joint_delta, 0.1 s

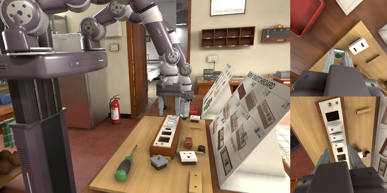R joints -32 65 4 85 -1 27 -56, 452 51 115, 0 -1 -100, 100 -2 0, 55. L joints 7 60 37 57 0 26 27, 498 246 45, 0 0 -100, 55 -83 0, 27. Torso joints 869. Base. Camera 551 -662 363, -26 93 -24, 96 26 -3

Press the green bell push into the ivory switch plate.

R527459524559505457526500 L493430512548505509515473 B500500500
